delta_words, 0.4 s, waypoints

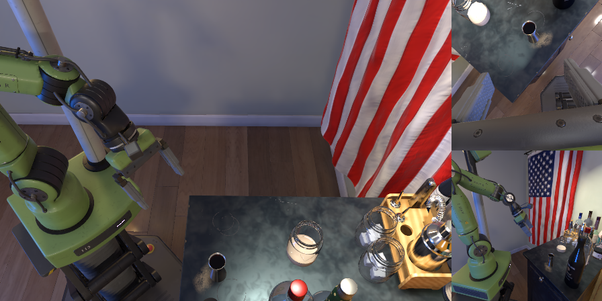R -145 648 419, 46 84 -29, -66 11 -74, 94. Camera 927, -1 78 62, 100 1 0

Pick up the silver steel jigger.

R right 84 down 121 near 38 tipnear 14 cw 15 tipright 5
